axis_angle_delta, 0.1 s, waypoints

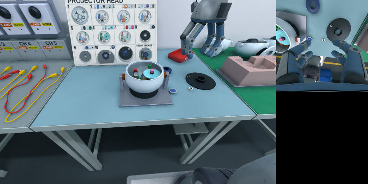R 682 -48 910, -7 1 -100, 18 -98 -2, 57, tips 19 -36 147, 18 36 147, -18 36 147, -18 -36 147. Base. Head -4 43. Camera 317 184 1071, 73 -5 -68, -7 -100 0

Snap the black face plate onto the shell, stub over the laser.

position: 1.0 -5.1 -1.0; rotation: 0.00 -0.12 0.99 12.9; gripper: 5.6; thumb: 0.0 0.0 0.0; index: 0.0 -0.1 0.0; middle: 0.0 0.0 0.0; ring: 0.0 0.1 0.0
base: 0.0 0.0 0.0
head: -0.1 0.0
